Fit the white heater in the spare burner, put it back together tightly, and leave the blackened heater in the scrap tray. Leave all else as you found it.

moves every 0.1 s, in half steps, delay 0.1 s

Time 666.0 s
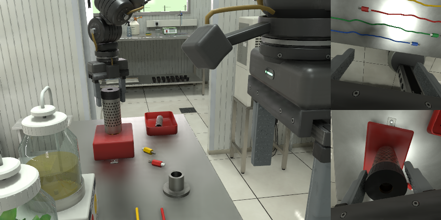C519 R455571474500600500582500557065e512481494 L527543312500600500492500600110e578451284

R500500500501590502500
R500500500500616500500
R500500500500620500500
R500500500501620502500
R500500500501618502500
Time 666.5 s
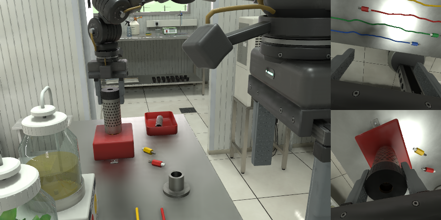C519 R455571475500600500599500489055e512485495 L527543312500600500492500600110e578451284

R498500501501618502500e499510503
R498500501501618502500e500500500
R498500501501620502500e500498500
R496500502501618502500e500498500
R496500502501620502500
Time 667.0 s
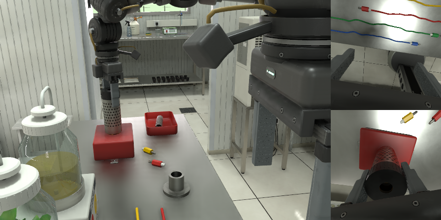C519 R456571474500600500541500409055e511488495 L527543312500600500492500600110e578451284

R496500502501620502500e500500500
R497500504503618501500e501494497
R497500504502620499500e501494497
R497500504502620499500e500498496
R497500504502620499500
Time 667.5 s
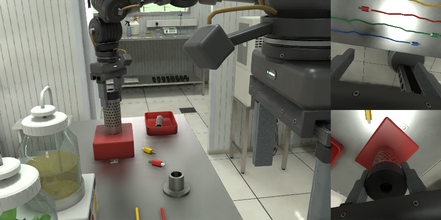C519 R455572474500600500442500418055e511488496 L527543312500600500492500600110e578451284

R497500504502618499500e499502494
R498500505502620499500e500496496
R500500504500620500500e500494496
R500500504500620500500e500498500
R500500504500620500500e500500500
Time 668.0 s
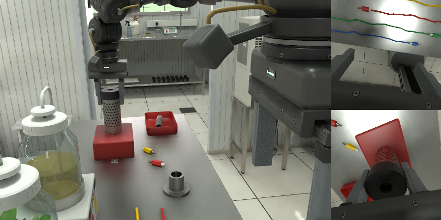C519 R455572474500600500400500509055e511488496 L527543312500600500492500600110e578451284

R500500504500618500500e500502500
R500500504500620500500e500502500
R500500504500620500500e500500500
R502500504500618500500e501494502
R502500504500618500500
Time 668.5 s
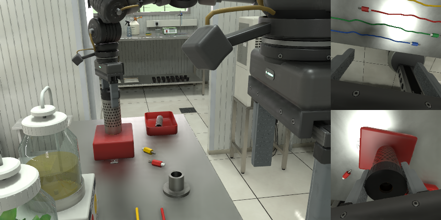C519 R455572474500600500457500590055e511488496 L527543312500600500492500600110e578451284

R502500504500620500500
R502500504500612500500
R502500504500572500500
R501500502500532500500
hold
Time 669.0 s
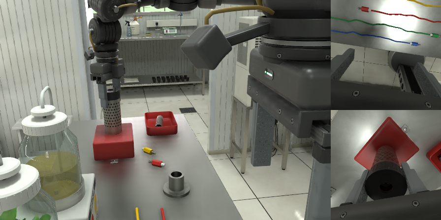C519 R455572474500600500546500589055e511491496 L527543312500600500492500600110e578451284

hold
R501500502500496500511e501492502
R501500502500486500500
R501498502500448500500
R502498499500410500500
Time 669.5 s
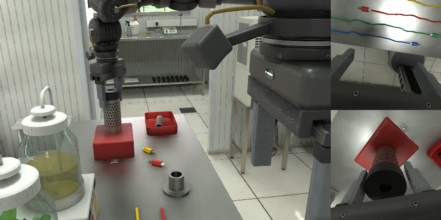C519 R455572475500600500546500589066e511491496 L527543312500600500492500600110e578451284

R501498497500386500500
R502500499500382500500e503474496
R500500500500380500500
R501500502500380500500
R501500502500382500500e501492497
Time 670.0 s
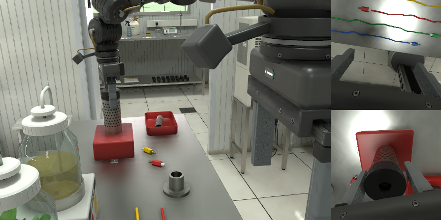C519 R455572475500600500457500590066e512485495 L527543312500600500492500600110e578451284

R500500500500382500500
R500500500500380500500e500500500
R500498500500380500500e499502498
R500500500500382500500e499504498
R500500500500380500500e500500500
